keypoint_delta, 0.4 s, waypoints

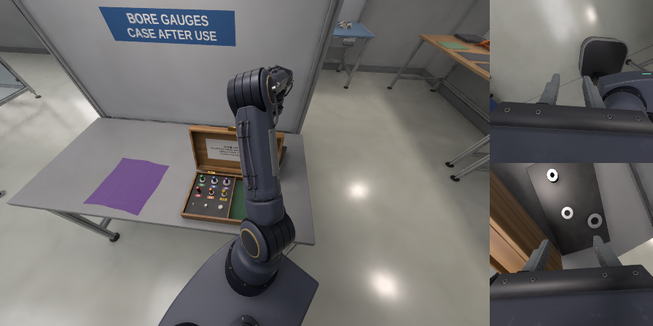R 104 517 652, -12 99 8, 61 0 79, 70. L -438 436 -188, 0 100 0, 63 0 77, 36. Base. Head -51 51. Camera 790, 0 78 62, 100 0 0

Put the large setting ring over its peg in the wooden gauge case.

R529640570522502484532502476 L500500501500500499500500499 B500500500
